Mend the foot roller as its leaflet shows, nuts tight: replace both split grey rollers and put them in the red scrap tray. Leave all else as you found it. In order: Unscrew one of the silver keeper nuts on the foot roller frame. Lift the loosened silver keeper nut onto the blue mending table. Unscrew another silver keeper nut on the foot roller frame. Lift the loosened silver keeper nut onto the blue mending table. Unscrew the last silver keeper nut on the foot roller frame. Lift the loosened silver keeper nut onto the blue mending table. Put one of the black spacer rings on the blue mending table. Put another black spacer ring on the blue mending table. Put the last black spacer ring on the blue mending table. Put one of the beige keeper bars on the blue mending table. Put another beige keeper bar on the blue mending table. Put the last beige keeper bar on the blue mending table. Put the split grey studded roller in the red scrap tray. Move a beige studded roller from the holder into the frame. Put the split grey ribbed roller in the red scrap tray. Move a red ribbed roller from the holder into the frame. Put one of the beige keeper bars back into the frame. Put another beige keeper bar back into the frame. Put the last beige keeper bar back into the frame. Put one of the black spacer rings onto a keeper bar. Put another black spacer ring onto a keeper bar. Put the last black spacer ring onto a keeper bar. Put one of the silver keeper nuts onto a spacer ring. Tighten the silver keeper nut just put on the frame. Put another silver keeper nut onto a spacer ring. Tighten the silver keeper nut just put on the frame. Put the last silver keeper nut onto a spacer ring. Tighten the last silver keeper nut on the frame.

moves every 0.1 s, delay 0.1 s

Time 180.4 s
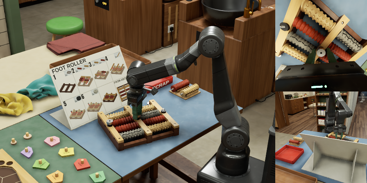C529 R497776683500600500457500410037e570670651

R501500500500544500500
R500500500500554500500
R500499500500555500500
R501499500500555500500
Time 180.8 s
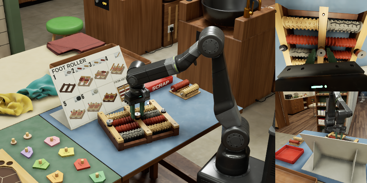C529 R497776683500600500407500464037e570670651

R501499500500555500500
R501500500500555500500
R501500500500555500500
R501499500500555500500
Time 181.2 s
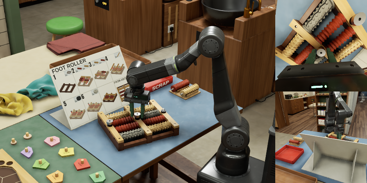C529 R497776683500600500411500546037e570670651

R501499500500555500500
R501500500500555500500
R501500500500555500500
R501499499500555500500
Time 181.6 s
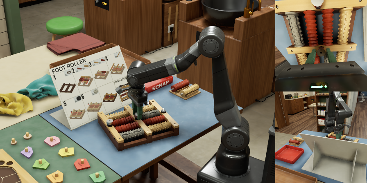C529 R497776683500600500476500597037e570670651

R500499499500555500500
R500499500500554500500
R501500500500554500500
R501500500500555500500
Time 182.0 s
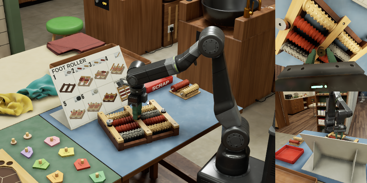C529 R497776683500600500556500583037e570670651

R501499500500555500500
R501499500500555500500
R501500500500555501500
R501500500500555501500
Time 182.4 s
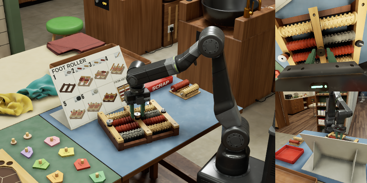C529 R497776683500600500599500513037e570670651

R501499500499555500500
R500499500499555500500
R500500500500555500500
R501500500500555500500
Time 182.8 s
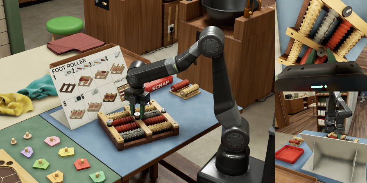C529 R497776683500600500575500434037e570670651

R501499500500551500480
R501499500500531500500
R501499500500510500500
hold
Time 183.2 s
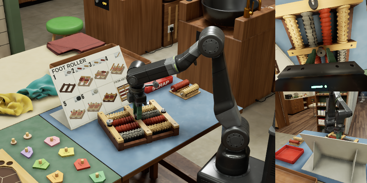C529 R497776683500600500536500407027e570670651

hold
R501499500500500500500
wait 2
R501499500500477500500
R501499500500453500500
R501499500500445500500
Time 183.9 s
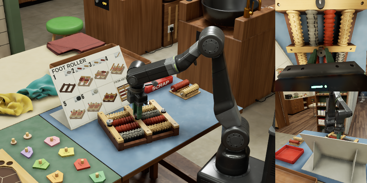C529 R497776683500600500566500424027e570670651

R501499500500445501500
R501499500500445501500
R501499500500445501500
R501499500500445501500
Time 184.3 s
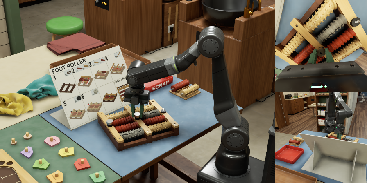C529 R497776683500600500600500499027e570670651

R501499500500445501500
R501499500500445501500
R501499500500445501500
R501499500500445501500
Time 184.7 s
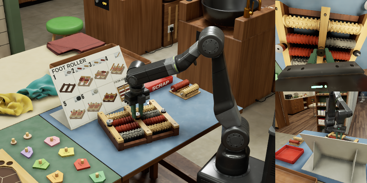C529 R497776683500600500567500574027e570670651

R501499500500445501500
R501499500500445500500
R501499500500445500500
R501499500500445500500
